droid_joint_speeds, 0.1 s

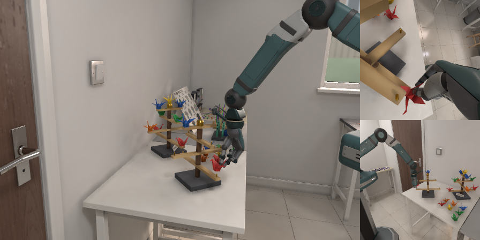R joints -35 49 97 37 119, 480 323 128, -10 58 -81, 7 -81 -58, 0, tips 15 38 124, 16 57 126, 6 44 70. Torso joints 715. Base. Camera -357 780 506, 92 -31 -23, -32 -95 3

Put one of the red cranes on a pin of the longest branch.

[0.03, 0.17, -0.21, 0.23, -0.03, 1.00, 0.000, 0.000, 0.000, 0.000, 0.000, 0.000, 0.000, 0.000, 0.000, 0.000, 0.000, 0.000, 0.00]
